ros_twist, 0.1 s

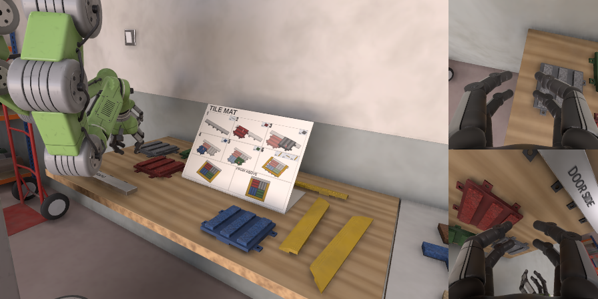R 392 26 882, 37 27 -89, -68 73 -7, 34, tips 18 -25 146, 18 24 146, -18 25 146, -18 -24 146. L 620 275 906, 58 8 -81, 18 -98 3, 36, tips 19 26 147, 18 -26 146, -18 -25 146, -18 26 146. Base. Camera -260 -822 1227, 80 52 -31, 56 -82 6

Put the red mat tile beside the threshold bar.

right_twist: {linear: {x: 0.146, y: -0.083, z: -0.039}, angular: {x: 0.31, y: 0.25, z: -1.07}}
right_gripper: {position: 0.036}
right_thumb: {thumb_x: 0.000, thumb_y: 0.000, thumb_z: 0.000}
right_index: {index_x: 0.000, index_y: 0.000, index_z: 0.000}
right_middle: {middle_x: 0.000, middle_y: 0.000, middle_z: 0.000}
right_ring: {ring_x: 0.000, ring_y: 0.000, ring_z: 0.000}
left_twist: {linear: {x: 0.000, y: 0.000, z: 0.000}, angular: {x: 0.00, y: 0.00, z: 0.00}}
left_gripper: {position: 0.036}
left_thumb: {thumb_x: 0.000, thumb_y: 0.000, thumb_z: 0.000}
left_index: {index_x: 0.000, index_y: 0.000, index_z: 0.000}
left_middle: {middle_x: 0.000, middle_y: 0.000, middle_z: 0.000}
left_ring: {ring_x: 0.000, ring_y: 0.000, ring_z: 0.000}
cmd_vel: {linear: {x: 0.000, y: 0.000}, angular: {z: 0.00}}
